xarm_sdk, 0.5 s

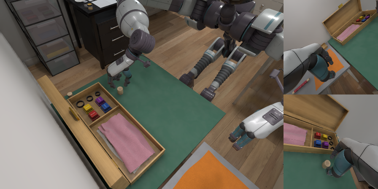R 832 -139 62, 0 -1 -100, 86 -50 0, 22, tips 21 28 153, 22 87 155, 9 54 93. L 714 400 154, -1 0 -100, -98 21 1, 26, tips 21 -35 153, 30 -81 155, 6 -82 155. Base. Camera 1132 333 675, -43 -45 -78, -74 68 2
right.set_servo_cartesian([831.6, -138.7, 61.6, 179.9, 0.7, 59.9])
right.set_gripper_position(156)
right.move_thumb(20.8, 28.5, 153.0)
right.move_index(22.2, 87.1, 154.9)
right.move_middle(8.9, 54.1, 93.0)
left.set_servo_cartesian([714.5, 400.3, 154.2, 179.7, 0.0, -102.1])
left.set_gripper_position(189)
left.move_thumb(21.2, -34.6, 153.1)
left.move_index(29.7, -81.1, 154.9)
left.move_middle(5.8, -81.8, 154.7)
base.move(0.0, 0.0, 0.0)

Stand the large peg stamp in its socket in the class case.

right.set_servo_cartesian([833.2, -136.4, 41.4, 179.8, 0.7, 59.7])
right.set_gripper_position(180)
right.move_thumb(20.9, 26.1, 153.0)
right.move_index(21.7, 89.4, 154.9)
right.move_middle(8.9, 54.3, 92.4)
left.set_servo_cartesian([715.1, 400.5, 153.6, 179.6, 0.0, -102.1])
left.move_thumb(21.3, -34.8, 153.3)
left.move_index(29.9, -81.7, 154.9)
base.move(0.2, 0.2, 0.0)
